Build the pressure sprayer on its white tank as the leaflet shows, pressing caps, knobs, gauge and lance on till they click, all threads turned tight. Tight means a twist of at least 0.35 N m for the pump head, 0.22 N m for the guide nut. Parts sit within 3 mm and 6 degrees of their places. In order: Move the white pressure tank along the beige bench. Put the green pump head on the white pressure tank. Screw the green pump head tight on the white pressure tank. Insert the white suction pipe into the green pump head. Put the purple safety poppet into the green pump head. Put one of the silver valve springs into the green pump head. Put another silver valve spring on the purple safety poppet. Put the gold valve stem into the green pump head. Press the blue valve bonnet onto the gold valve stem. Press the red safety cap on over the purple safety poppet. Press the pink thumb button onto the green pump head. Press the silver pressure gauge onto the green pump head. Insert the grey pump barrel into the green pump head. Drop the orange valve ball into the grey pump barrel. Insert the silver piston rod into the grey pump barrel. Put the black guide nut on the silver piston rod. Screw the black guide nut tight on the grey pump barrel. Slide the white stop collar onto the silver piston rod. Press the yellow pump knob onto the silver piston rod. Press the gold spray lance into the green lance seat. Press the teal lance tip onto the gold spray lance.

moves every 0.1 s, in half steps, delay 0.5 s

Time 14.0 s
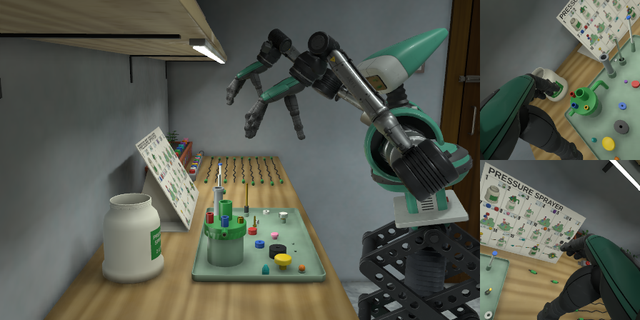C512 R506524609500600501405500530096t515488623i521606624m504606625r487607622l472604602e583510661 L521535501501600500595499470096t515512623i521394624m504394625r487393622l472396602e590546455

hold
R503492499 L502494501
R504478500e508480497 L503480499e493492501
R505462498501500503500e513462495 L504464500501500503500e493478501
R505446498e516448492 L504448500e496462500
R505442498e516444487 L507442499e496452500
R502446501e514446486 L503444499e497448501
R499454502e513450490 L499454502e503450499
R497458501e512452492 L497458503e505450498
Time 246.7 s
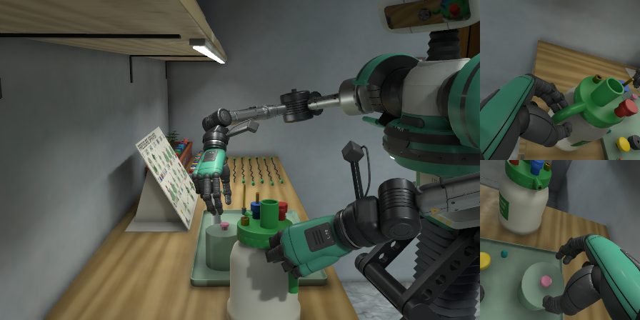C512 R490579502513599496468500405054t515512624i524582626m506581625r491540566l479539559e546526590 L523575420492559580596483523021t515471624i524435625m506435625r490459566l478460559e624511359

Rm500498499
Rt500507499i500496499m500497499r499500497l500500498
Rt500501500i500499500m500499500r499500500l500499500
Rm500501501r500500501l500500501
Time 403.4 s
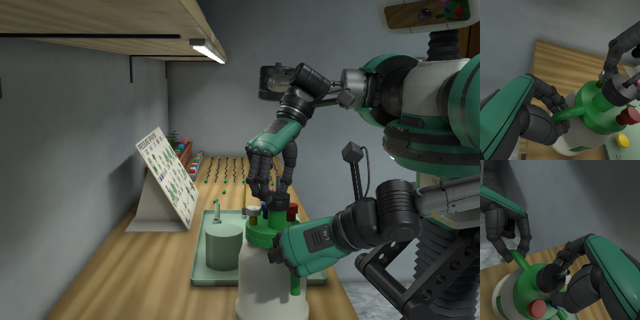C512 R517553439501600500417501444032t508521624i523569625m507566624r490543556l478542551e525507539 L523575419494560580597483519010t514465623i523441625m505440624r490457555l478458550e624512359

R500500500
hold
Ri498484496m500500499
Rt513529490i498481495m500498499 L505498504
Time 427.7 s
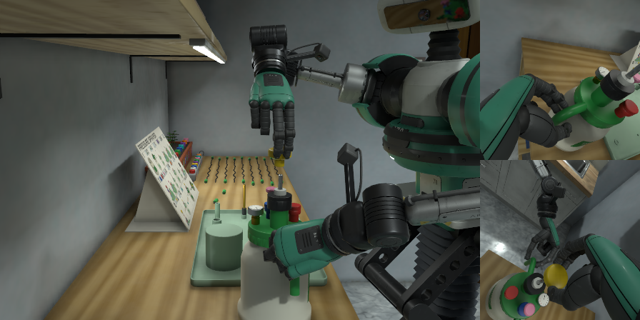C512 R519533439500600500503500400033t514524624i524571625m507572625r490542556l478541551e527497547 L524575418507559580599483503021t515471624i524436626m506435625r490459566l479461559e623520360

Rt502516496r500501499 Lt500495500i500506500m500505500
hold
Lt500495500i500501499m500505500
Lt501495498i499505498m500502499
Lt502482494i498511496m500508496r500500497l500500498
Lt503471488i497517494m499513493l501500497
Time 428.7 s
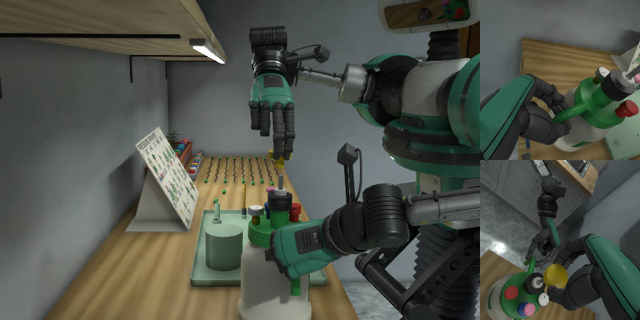C512 R519533439500600500503500400033t515524624i524571625m507572625r490543556l478541551e527497547 L524575418507559580599483503013t515467624i524439625m506439625r490459566l479461559e623520360

Lr500500497l500500498
R502500501
R504504500 Lr500499497l500499498
R507506499
hold
Lr499499499l500499499
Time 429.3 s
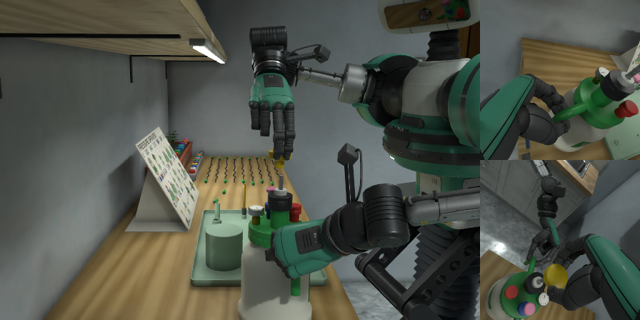C512 R519533439500600500503500400033t515524624i524571625m507572625r490543556l478541551e527497547 L524575418507559580599483504011t514466624i522439625m506440624r490459560l479460554e623520360

hold
hold
R500504500
R502508501
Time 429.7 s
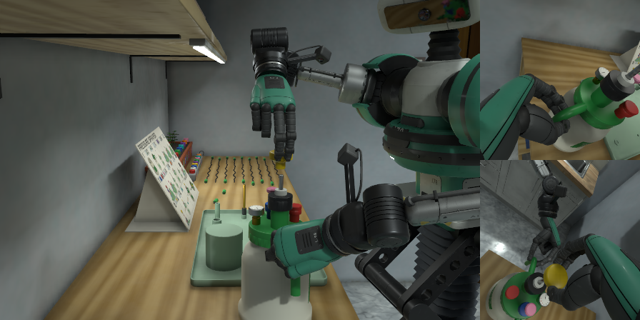C512 R520534439500600500503500400033t515524624i524571625m507572625r490543556l478541551e527497547 L524575418507559580599483504011t514466624i522439625m506440624r491459557l479459552e623520360

R502510501
R500508500
R500508500
R500506500e501496503
hold
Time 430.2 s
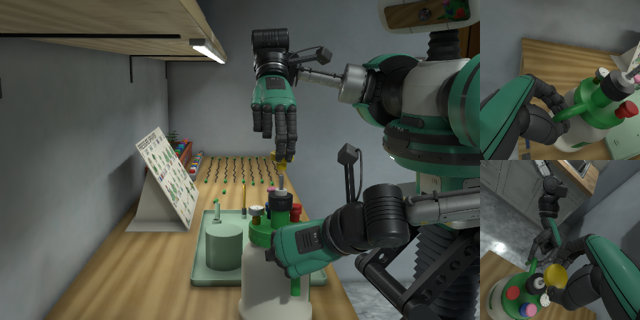C512 R520534439500600500503500400033t515524624i524571625m507572625r490543556l478541551e527497547 L524575418507559580599483504011t514466624i522439625m506440624r490458557l478458551e623520360

hold
hold
Rt502522494i499489497m499489497r500500501
R500500500t505540483i498479493m499480492l500500501
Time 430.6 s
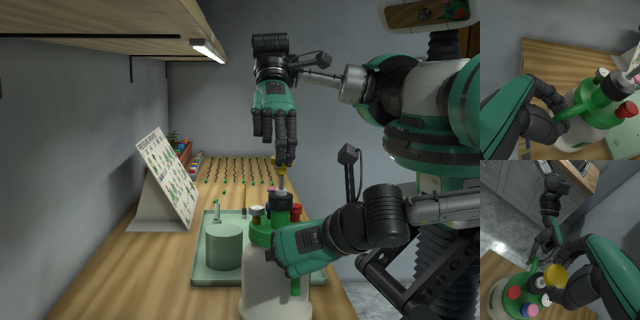C512 R520536439500600500503500400033t515524624i524571625m507572625r490543556l478541551e526498547 L524575418507559580599483504011t514466624i522439625m506440624r490458557l478458551e623520360

R500506500t509556466i497469488m499470486
R500512500t509556465m499471485
R502514501t509556464i492468487m501470485r500500499l500500499
R503514499t512552467i485469487m505474487
R503516499t513544474i483472488m503475488
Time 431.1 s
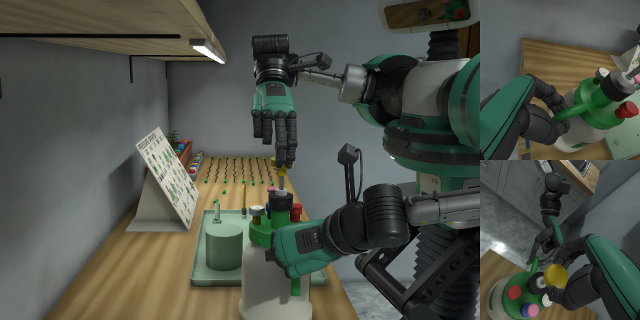C512 R520537439500600500503500400032t515524624i524571625m506571625r490543556l478541551e527498547 L524575418507559580599483504011t514466624i522440625m506440624r490458557l478458551e623520360

R501522498t514538481i485472490m503477490l500501499
R501524498t513533486i493474492m504481492r499501499
R503528499t510527490i498478494m500487495
R504530500t504524492i499482496m501491497
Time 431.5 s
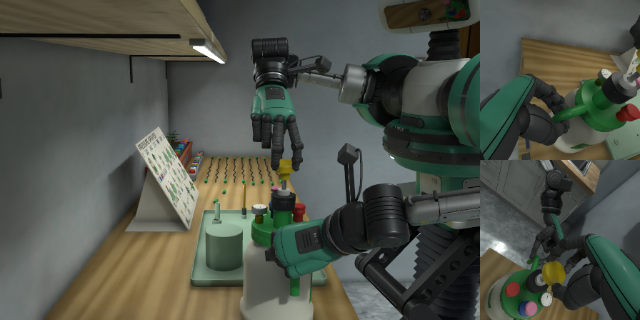C512 R520539439500600500503500400022t510532622i537569625m503569625r490543556l478541551e526499547 L524575418507559580599483503011t513466624i522440625m506439625r490458557l478458551e623520360

Rt503525491
Rt504530488i498479494m500491496
Rt507537483i497475493m500487494
Rt510544476i496471490m499484492
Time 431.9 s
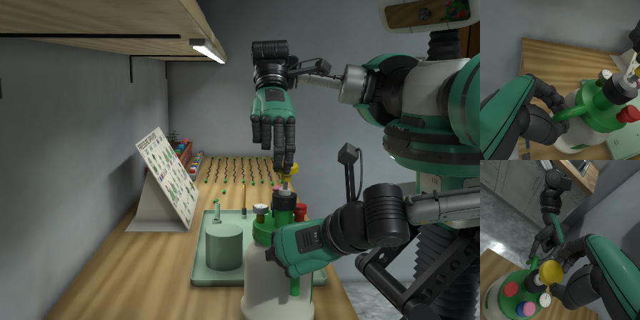C512 R520539439499600499503499400025t515529623i524573626m505564624r490543555l477542550e526499547 L524575419507559580599483503011t513465623i522440625m506439625r490458557l478458551e623521360

Rt512546473i495469489m499483490
Rt512533481i495470489m500490496 Li499516494m499516492r500499499
Rt504513494i499485495m501492498
Rt503508498i501488497m502495500 L500500500500500500500
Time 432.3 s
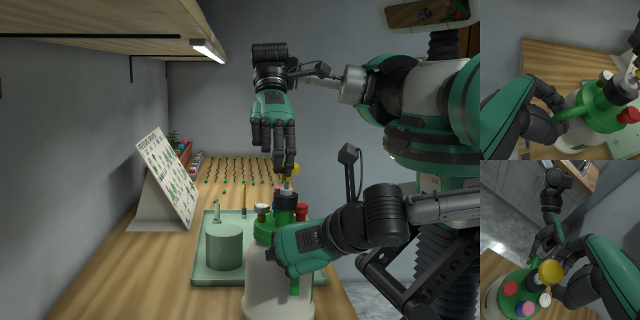C512 R520540439499600499503499400022t510530622i525572625m506562623r489543555l477542550e526500547 L524575419507559580599483503011t513465623i522440625m506439625r490458557l478458551e623521360

Rt502507498 Lt508470486i497514494m499517491
Rt502509496i498487496m500494498
Rt502510495i498486495m499493497
Rt502511495m500493497
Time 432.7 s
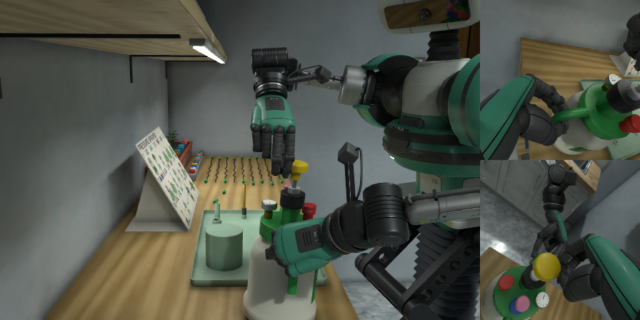C512 R520543439500600500503500400000t515554614i520558622m505553619r489543555l477542550e526501547 L524574419508559580599483503011t512466623i524441625m506439625r490457556l478458551e623521360

Rm500493497 L500500500500500500500
Rt502512494i497486495m500493497
Rm499492497 Lt509469486
Rt501512493
